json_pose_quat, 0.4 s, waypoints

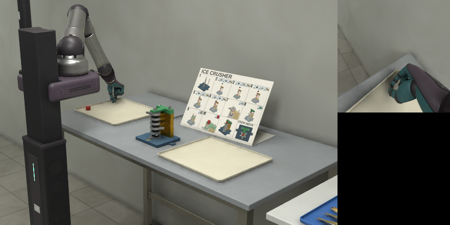R 557 359 19, 0 0 -100, 92 39 0, 0, tips 15 36 124, 16 58 125, 6 43 72, -10 40 63, -21 40 57. Base. Camera -1142 -1862 813, 66 69 -30, 72 -69 0
{"arm": {"position": [0.557, 0.359, 0.019], "rotation": [0.001, 0.554, 0.832, -0.001], "gripper": 0.000, "thumb": [0.015, 0.036, 0.124], "index": [0.016, 0.058, 0.125], "middle": [0.006, 0.043, 0.072], "ring": [-0.010, 0.040, 0.063], "little": [-0.021, 0.040, 0.057]}, "base": [0.000, 0.000, 0.000]}

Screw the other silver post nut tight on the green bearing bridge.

{"arm": {"position": [0.557, 0.360, 0.019], "thumb": [0.017, 0.052, 0.119], "index": [0.019, 0.043, 0.119], "middle": [0.006, 0.043, 0.068], "ring": [-0.010, 0.040, 0.060], "little": [-0.021, 0.040, 0.055]}}
